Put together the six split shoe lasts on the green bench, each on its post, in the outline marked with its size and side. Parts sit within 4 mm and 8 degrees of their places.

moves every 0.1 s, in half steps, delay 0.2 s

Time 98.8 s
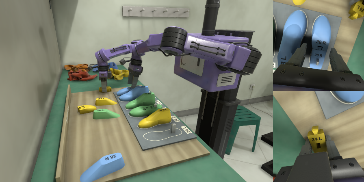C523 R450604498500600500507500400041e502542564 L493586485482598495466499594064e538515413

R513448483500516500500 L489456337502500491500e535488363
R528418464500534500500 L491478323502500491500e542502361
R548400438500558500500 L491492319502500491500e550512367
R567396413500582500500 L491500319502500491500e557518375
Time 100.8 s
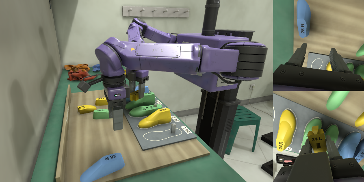C523 R506582424500600501433499574041e505507506 L486577364500600500466500594064e569523356

R572506407497592500500e568492406
R554502430498568499500
R534500456498544499500
hold
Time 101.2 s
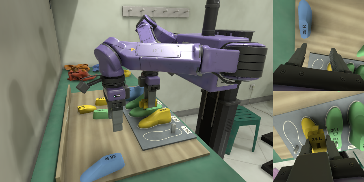C523 R518583408500600501479499598041e516505489 L486577364500600500466500594064e569523356

hold
hold
hold
hold
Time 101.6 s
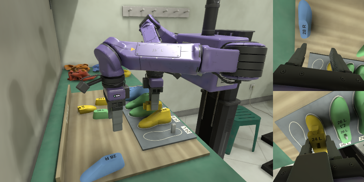C523 R520583406500600500489500599041e518505487 L485577364500600500466500594064e569523356

B500500505
L500500500 B500500519
R501500498 L501500498 B500500538
L504500495500498500500 B500500554
R506500495 L506500495 B500500560
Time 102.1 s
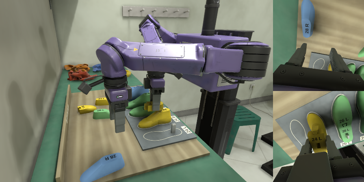C523 R525583400501600500482500598041e518505483 L493577356500600500460500591064e575523354

L505500496 B500500557
B500500544
R498498503 B500500524
R495498504 L495498506
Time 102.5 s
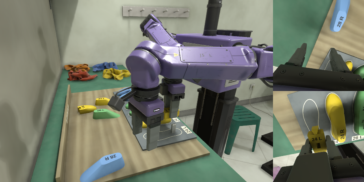C523 R538583389500600501469500595041e519506469 L513577341500600500447500585064e596523351

L494500505
hold
hold
hold
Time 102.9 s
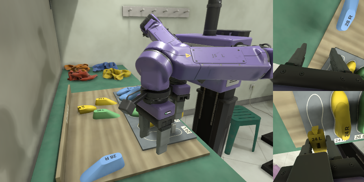C523 R538583389501600500468500595041e519505468 L513577341500600500446500584064e597523351

hold
R499500502
hold
hold
